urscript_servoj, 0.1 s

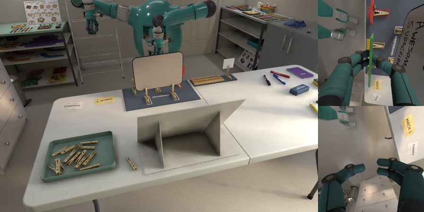R joints 117 107 -72 121 -64 101 -136, 361 -360 1073, 0 -1 -100, 100 -2 0, 24, tips 0 -21 129, 12 20 131, -12 20 131. L joints 118 52 -86 102 -72 81 93, 457 65 940, -8 -3 -100, 94 34 -9, 0, tips 0 8 144, 12 -7 146, -12 -6 146. Torso joints 425. Base. Camera 1697 224 1451, -82 -11 -57, -11 99 -3
servoj([2.0476, 1.8756, -1.2517, 2.1080, -1.1161, 1.7682, -2.3712]) # right
rq_move(207) # right
set_thumb([0.000, -0.021, 0.129]) # right
set_index([0.012, 0.020, 0.131]) # right
set_middle([-0.012, 0.020, 0.131]) # right
servoj([2.0629, 0.9083, -1.5096, 1.7768, -1.2590, 1.4090, 1.6216]) # left
rq_move(255) # left
set_thumb([0.000, 0.008, 0.144]) # left
set_index([0.012, -0.007, 0.146]) # left
set_middle([-0.012, -0.006, 0.146]) # left
set_torso([0.425])
set_base([0.000, 0.000, 0.0000])

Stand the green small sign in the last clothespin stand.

servoj([2.0463, 1.8764, -1.2527, 2.1076, -1.1160, 1.7665, -2.3730]) # right
rq_move(206) # right
set_index([0.012, 0.021, 0.131]) # right
set_middle([-0.012, 0.021, 0.131]) # right
servoj([2.0796, 0.7190, -1.4981, 1.5877, -1.2369, 1.4217, 1.6253]) # left
set_thumb([0.000, -0.020, 0.126]) # left
set_index([0.012, 0.015, 0.133]) # left
set_middle([-0.012, 0.017, 0.132]) # left
set_base([0.000, 0.000, -0.0002])
